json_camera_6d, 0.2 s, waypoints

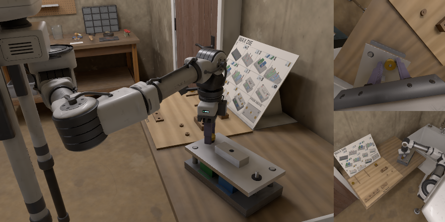R 126 73 806, 5 90 43, 33 -43 84, 37. Base. Camera 519, -5 -90 -43
{"arm": {"position": [0.126, 0.073, 0.806], "rotation": [-0.941, -0.098, 0.323, 0.333, -0.425, 0.841], "gripper": 0.037}, "base": [0.000, 0.000, 0.000]}

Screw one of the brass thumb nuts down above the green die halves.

{"arm": {"position": [0.126, 0.074, 0.806], "rotation": [-0.995, 0.086, -0.050, -0.082, -0.426, 0.901], "gripper": 0.000}, "base": [0.000, 0.000, 0.000]}
